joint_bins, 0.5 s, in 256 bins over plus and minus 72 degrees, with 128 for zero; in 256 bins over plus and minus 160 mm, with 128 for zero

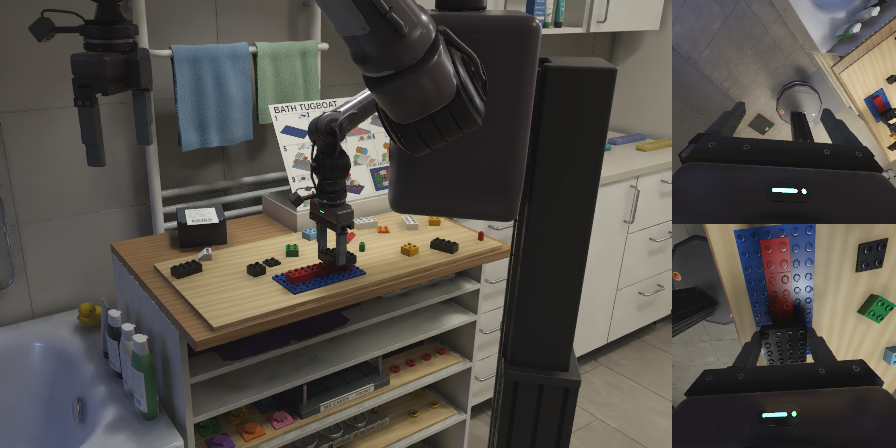R joints 63 82 -97 120 -62 -20 77, 307 -341 60, -1 -1 -100, 73 -69 0, 62. L joints 150 32 -134 102 -75 45 146, 470 208 424, 0 0 -100, 0 -100 0, 110. Torso joints 844. Base. Camera 29 937 618, 19 -92 -35, -98 -21 1

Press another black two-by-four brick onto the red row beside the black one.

126 128 127 126 131 127 126 122 128 127 128 127 128 128 128 255 128 128 128 128
